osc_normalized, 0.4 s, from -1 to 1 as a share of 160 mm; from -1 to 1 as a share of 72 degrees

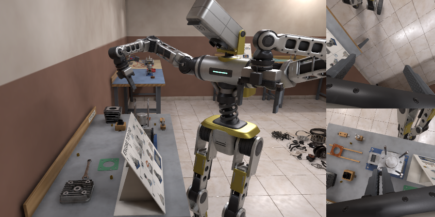R 251 -449 1113, -40 13 -91, 31 95 0, 8. L 330 270 1182, 0 0 -100, 0 100 0, 110. Base. Camera 1117 573 1431, -70 -64 -32, -68 73 0

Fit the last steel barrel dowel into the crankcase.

[0.077, 0.399, -0.162, -0.003, 0.034, 0.429, 1.00, 0.000, 0.000, 0.000, 0.000, 0.000, 0.000, -1.00, 0.000, 0.000, 0.000]
